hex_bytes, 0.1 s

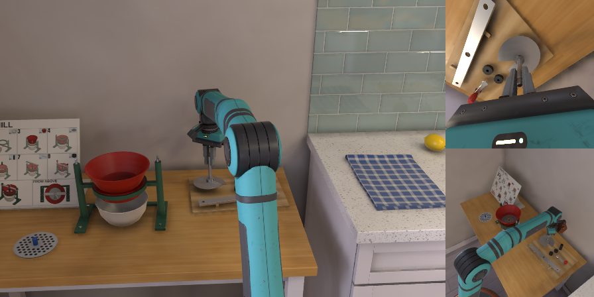R -49 792 1523, 0 100 0, -89 0 46, 11. Camera 902, 0 44 90, 100 0 0

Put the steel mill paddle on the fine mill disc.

8027FD7B3800800800FFF
